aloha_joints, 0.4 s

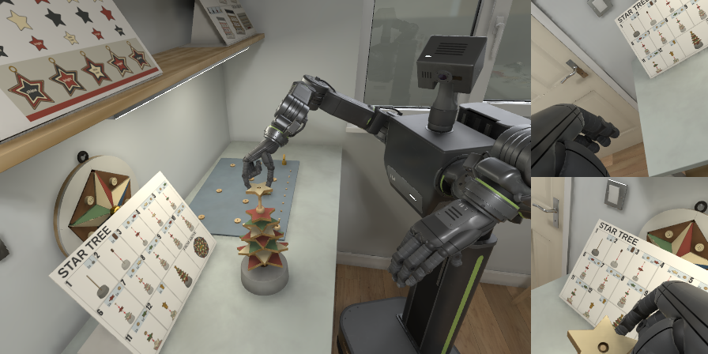R joints 117 16 -96 87 -98 62 -89, 571 82 303, 3 45 -89, 100 -7 0, 20, tips 13 17 104, 13 61 105, 6 38 52, -8 35 47, -18 35 43. L joints 43 120 -16 112 115 -72 12, 363 438 345, 0 0 -100, -100 0 0, 81, tips 13 10 103, 18 -89 104, 3 -90 105, -11 -90 102, -24 -88 86. Torso joints 694. Base. Camera 635 746 704, -11 -86 -49, -99 15 -5
[0.751, 2.088, -0.283, 1.952, 2.010, -1.251, 0.207, 1.00, 0.013, 0.010, 0.103, 0.018, -0.089, 0.104, 0.003, -0.090, 0.105, -0.011, -0.090, 0.102, -0.024, -0.088, 0.086, 2.034, 0.282, -1.672, 1.515, -1.708, 1.078, -1.559, 0.25, 0.013, 0.017, 0.104, 0.013, 0.061, 0.105, 0.006, 0.038, 0.052, -0.008, 0.035, 0.047, -0.018, 0.035, 0.043, 0.694, 0.000, 0.000, 0.000]

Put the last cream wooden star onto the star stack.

[0.751, 2.088, -0.283, 1.952, 2.011, -1.251, 0.207, 1.00, 0.013, 0.010, 0.103, 0.018, -0.089, 0.104, 0.003, -0.090, 0.105, -0.011, -0.090, 0.102, -0.024, -0.088, 0.086, 1.991, 0.296, -1.708, 1.578, -1.784, 1.038, -1.490, 0.06, 0.014, 0.031, 0.101, 0.014, 0.046, 0.102, 0.006, 0.038, 0.052, -0.008, 0.035, 0.047, -0.018, 0.035, 0.043, 0.694, 0.000, 0.000, 0.000]
